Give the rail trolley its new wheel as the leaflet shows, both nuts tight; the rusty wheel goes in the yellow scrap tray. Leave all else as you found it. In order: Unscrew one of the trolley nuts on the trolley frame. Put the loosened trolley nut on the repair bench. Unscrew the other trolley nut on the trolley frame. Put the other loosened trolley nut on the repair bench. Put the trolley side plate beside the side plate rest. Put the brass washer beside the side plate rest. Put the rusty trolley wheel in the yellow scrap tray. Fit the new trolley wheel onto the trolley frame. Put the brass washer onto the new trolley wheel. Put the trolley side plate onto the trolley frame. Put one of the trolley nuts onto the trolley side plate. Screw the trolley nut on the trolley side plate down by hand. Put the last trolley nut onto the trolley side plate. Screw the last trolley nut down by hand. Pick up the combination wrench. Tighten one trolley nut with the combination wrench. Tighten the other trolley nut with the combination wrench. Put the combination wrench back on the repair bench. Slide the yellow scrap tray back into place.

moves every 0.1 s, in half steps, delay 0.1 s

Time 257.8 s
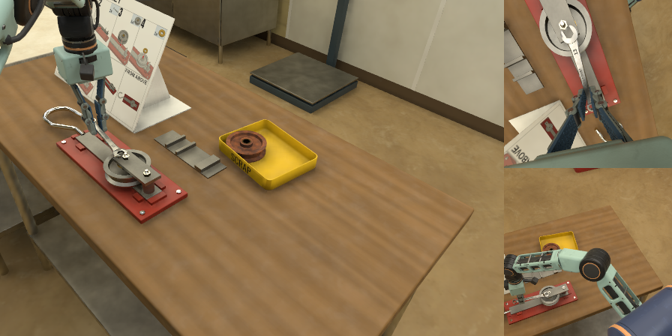C539 R422631450500600500423500437011e436529370

R507500500500502500500
R508500502500506500500
R511500503500510500500
R513500502500510500500
R513502502497510499500
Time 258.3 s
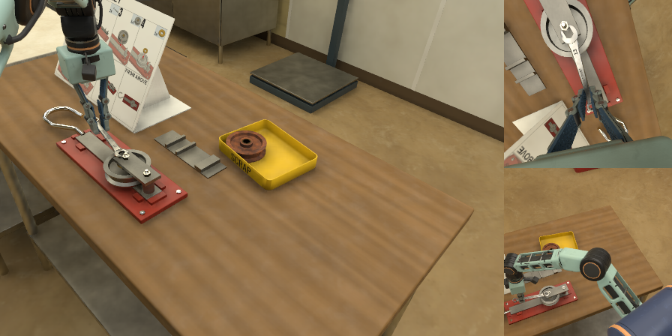C539 R424631451499600500419500441011e437529370

R514502501497510499500
R514500501499510498500
R515500498499510498500
R510500501500510500500
R510500501500510500500
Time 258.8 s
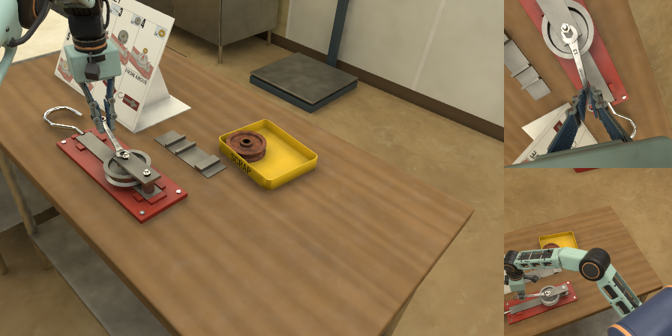C539 R427631452500600500414500449011e437530371

R510500501500508500500
R510500501500508500500
R508500498
R506498494
R506498494
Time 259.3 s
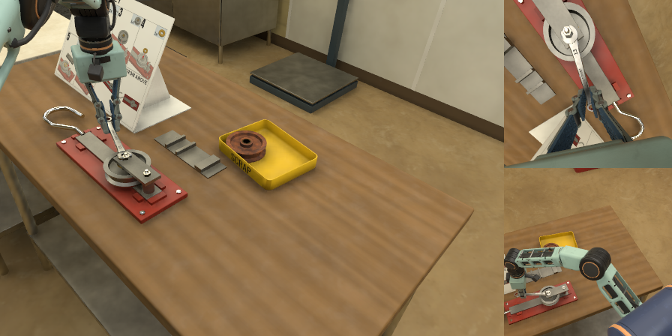C539 R430631452500600500412500453011e438530371

R504498495499502498500
hold
hold
hold
R507500500498508501500
R514500504498516501500
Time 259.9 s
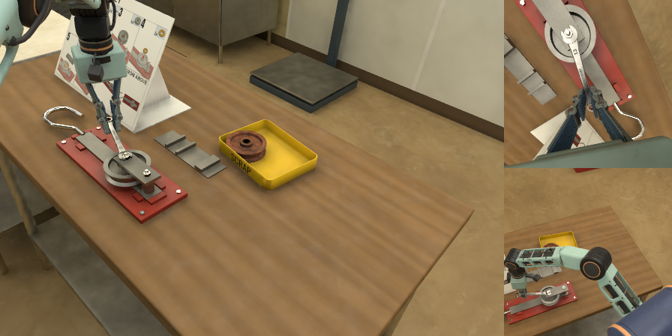C539 R430631452500600500411500454011e438530370

R523500508499524498500
R530500508499530498500
R535502508499536498500
R539502507499538498500
R540502505499538498500
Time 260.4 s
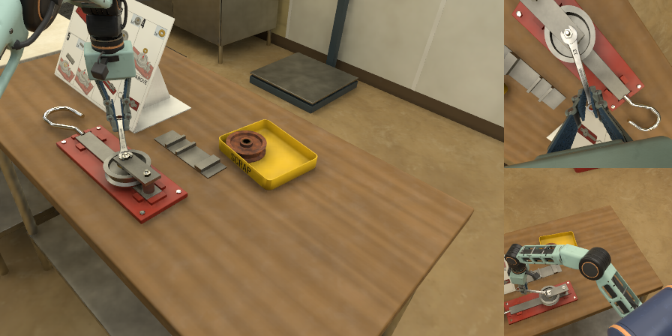C539 R437631454500600500403500477011e439532372

R540502502499538498500
R541502499499540498500
R542502496499540498500
R542502492499540498500
R541502490499542498500
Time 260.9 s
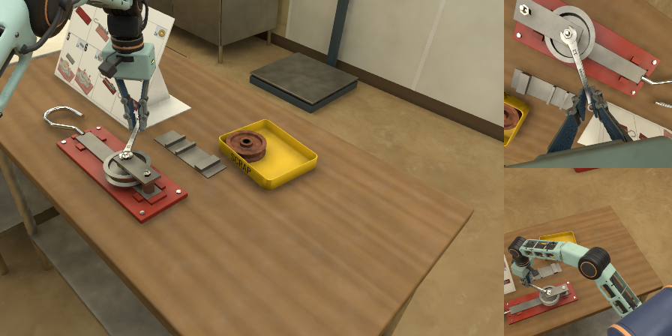C539 R447631455500600500400500510011e441534372

R541502488499542498500
R539502484499540498500
R540502481499542498500
R538502478497542499500
R536502474497542499500
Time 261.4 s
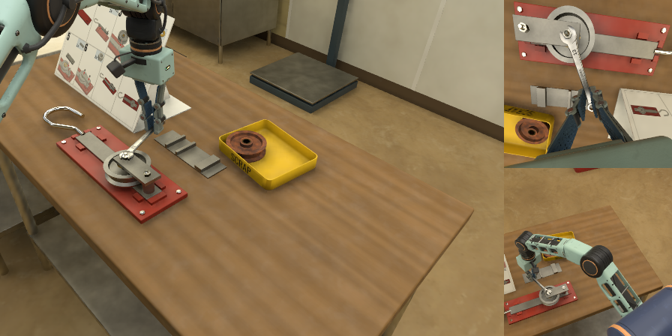C539 R456631453500600501410500543011e443532370

R535502473497542499500
R533502469497542499500
R532502468497542499500
R528502465496542498500
R526502462495544499500
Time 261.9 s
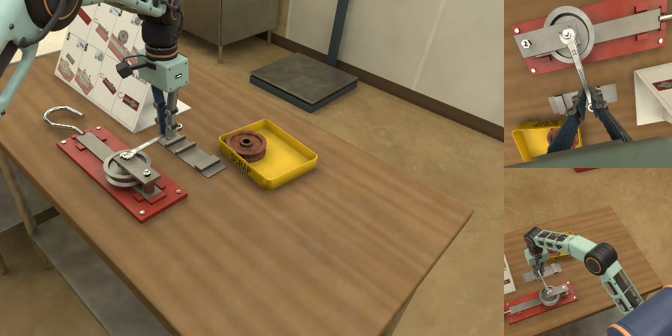C539 R464631448500600502429499570011e444529367

R524502458496544500500
R523502456496544500500
R519502454496544500500
R515502454494544501500
R512504454494542501500
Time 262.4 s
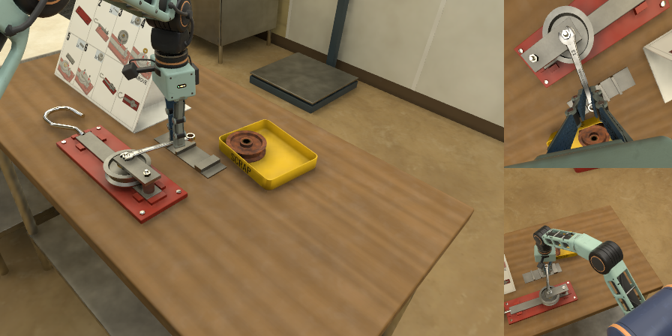C539 R470630440501600502457498590012e444523362

R509504456494538501500
R506504462494532501500
R501504469494526501500
R498504476494518501500
hold
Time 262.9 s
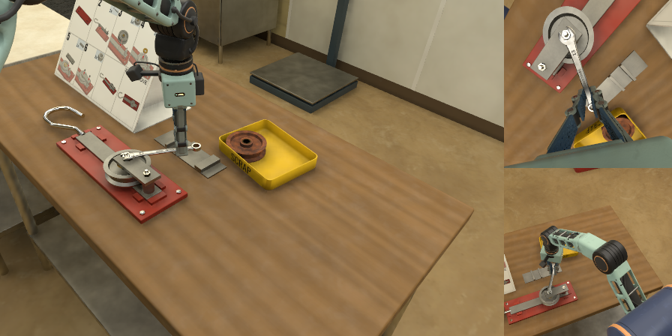C539 R473630434501600502479499598012e442521360

hold
hold
hold
R498504473497520502500
R500504461497534502500
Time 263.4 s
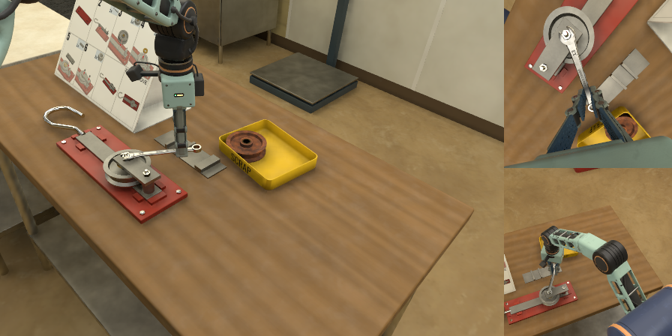C539 R473630433501600501480499598011e442521360

R498504453497540502500
R496504454495538503500
R493504465495526503500
hold
hold
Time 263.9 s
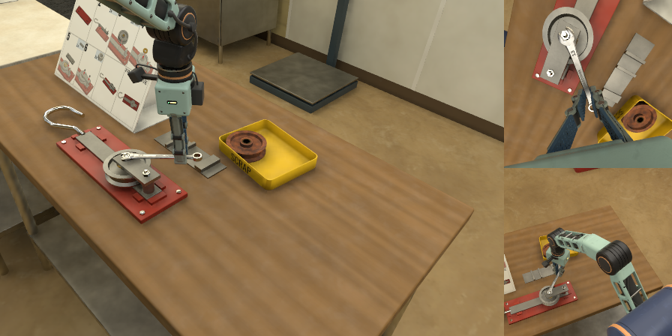C539 R474630426502600502504498600012e440516356

hold
R493506495495500503500
R493504504497492502500
R493504511498488501500
R490502515498484501500
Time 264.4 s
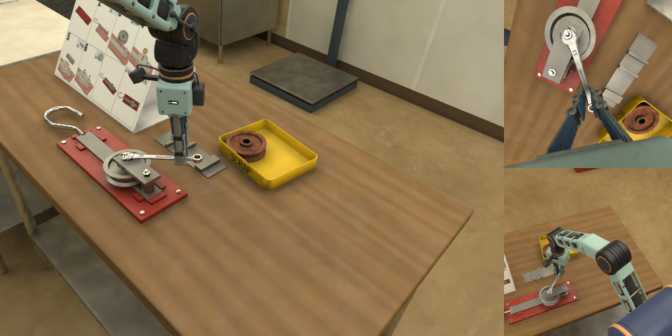C539 R474631426501600500499500600011e441518358

R495500515
R501500509501496502500
R509500508e515506498
R519500510
R522496510
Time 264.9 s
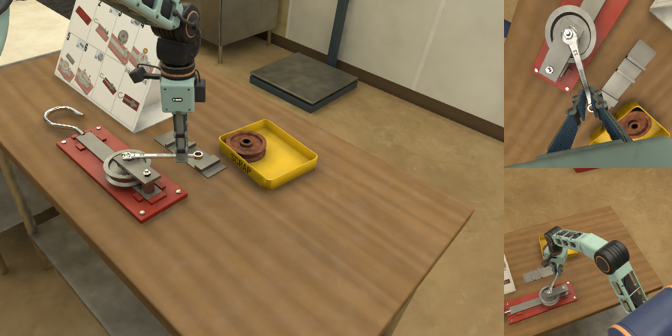C539 R475631429500600499492501600011e443520359

R519490510
R516476507
R510466506500496500500
R489468509500474500500
R469480514500450500500
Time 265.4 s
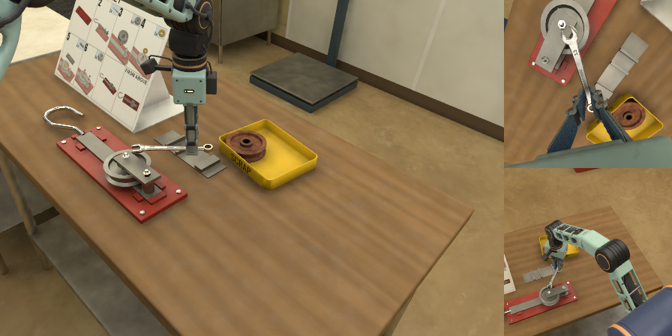C539 R479625431500600500489500599011e445520359

R457490518500436500500
R453496518501428502500
R451500519501424502500
R451500519501426502500
R451500519501426502500
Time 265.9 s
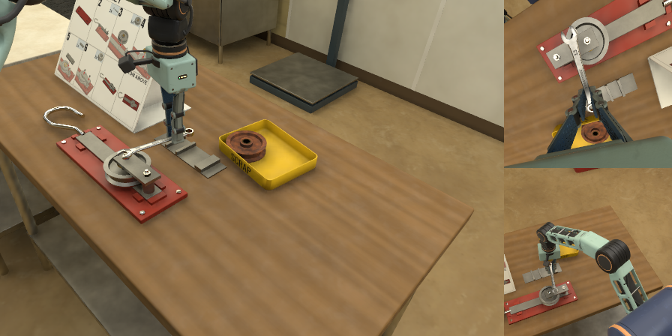C539 R468623436500600500436500577011e444520359

R451500519500426500500
R451500519500426500500
R449500520499426503500
R453500518499426503500
R455502519501428502500
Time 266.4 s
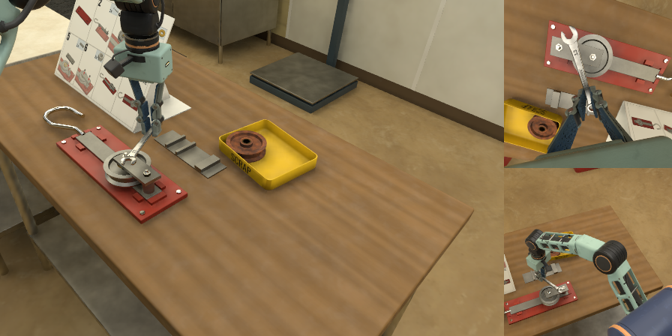C539 R454623441500600500401500516011e443522361

R464512514502446499500
R474522511500462500500
R487528505501480502500
R498528501
R502518499500500500500
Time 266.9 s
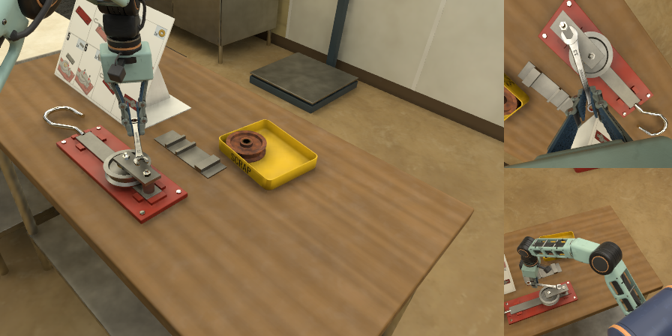C539 R446629445500600500404500470011e444525364

R500508500
hold
hold
hold
R500502500
hold
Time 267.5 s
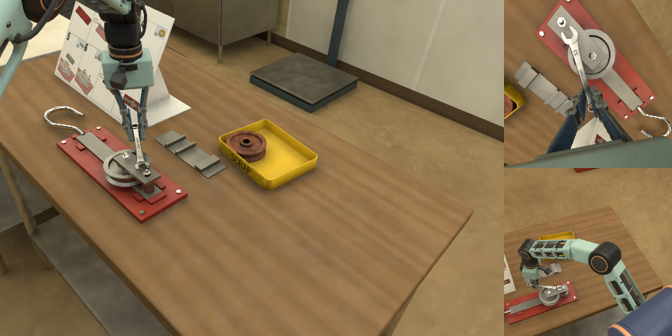C539 R446631445500600500404500471011e444526365

R499502498
R498500497500498500500
R495500496500494500500
R493498495500492500500
R493498495500492500500
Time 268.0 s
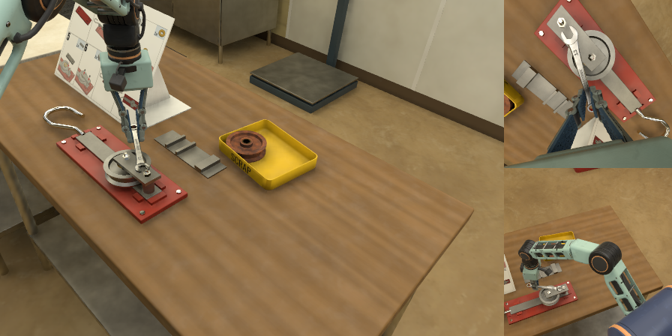C539 R445631444500600500406500467011e444525364

R492500493500492500500
R492500493500492500500
R490500494500492500500
R490500494500492500500
R492500493499490498500
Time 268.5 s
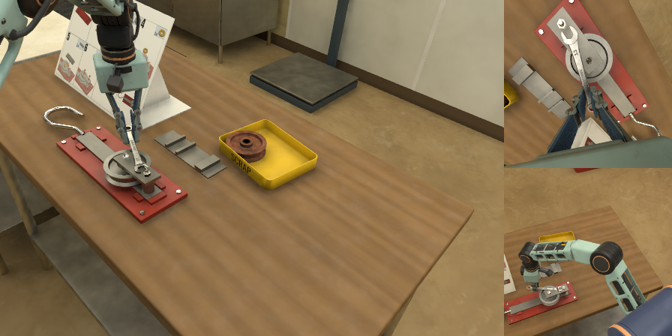C539 R443631442500600500408500460011e443524363

R492498493500490500500
R492498493500492500500
R496500493498496501500
R501500495498498501500
R507500496500500500500
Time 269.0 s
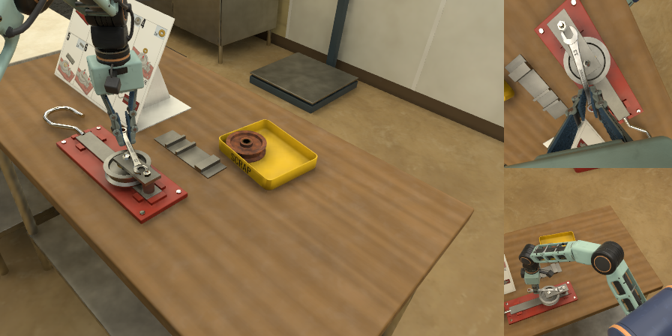C539 R441631441500600500411500454011e443523362

R509498499500504500500
R509500499499508498500
R512500500499510498500
R512500500498512501500
R513500499498512501500
